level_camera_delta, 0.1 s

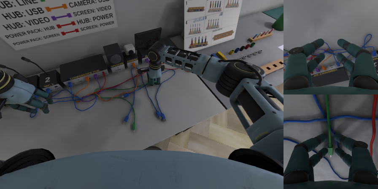R 68 554 406, 0 100 1, -23 0 97, 12, tips 18 -14 131, 19 14 131, -19 18 131, -19 -15 131. L -367 379 168, 0 100 0, -100 0 1, 27, tips 19 21 131, 19 -21 131, -19 -21 131, -19 22 131. Base. Head 0 60. Camera 570, 0 87 50, 100 0 0

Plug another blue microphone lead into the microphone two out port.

R501502499499500500491t500504500i500494499m500495500r500504500 L500500500500500500499i500500500m500500500r500500500 B500500500 E500499
